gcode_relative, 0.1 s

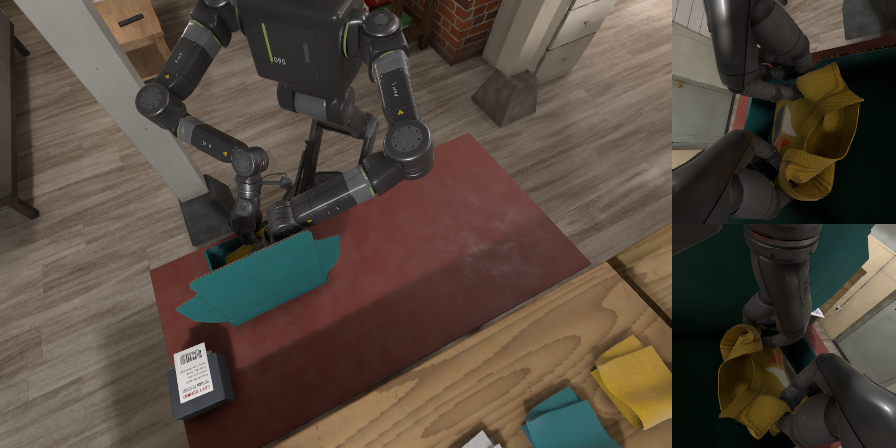R 486 55 89, 4 5 -100, 100 6 5, 1, tips 9 40 124, 17 55 125, 4 57 127, -12 44 119, -27 50 109. L 566 150 87, 26 31 -91, -27 93 24, 1, tips 17 -44 124, 21 -60 125, 4 -58 126, -12 -53 121, -28 -55 110. Base. Camera 773 465 932, -42 -23 -88, -40 92 -5

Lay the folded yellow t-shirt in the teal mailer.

T1 G91 G1 X-0.9 Y1.6 Z-2.2 A0.0 B0.0 C0.0 S0.0
T2 G91 G1 X-1.3 Y1.1 Z-2.3 A0.0 B0.0 C0.0 S0.0
